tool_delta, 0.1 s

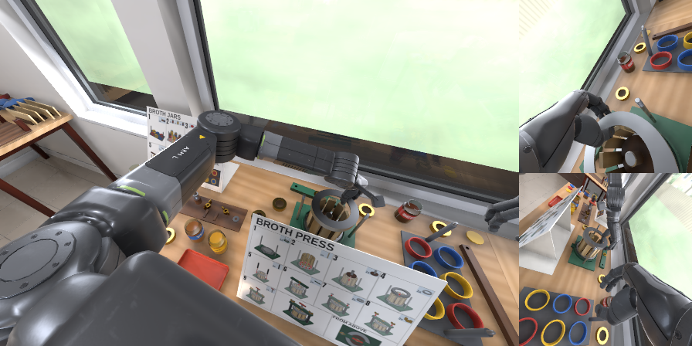R 551 394 177, 0 100 0, -77 0 64, 31, tips 15 23 124, 23 69 125, 7 70 125, -10 40 66, -21 39 59. L 291 524 349, -1 100 0, -84 -1 -54, 16, tips 15 -33 124, 24 -63 125, 6 -63 125, -10 -43 56, -22 -42 51. Base. Head 27 48. Camera 686, 0 75 67, 100 0 0

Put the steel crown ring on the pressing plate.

R500500500500500500499t500500500i500500500l501500500 L499501502498500500485t502481493i499508497m499509496r500501500l500500500 B500500500
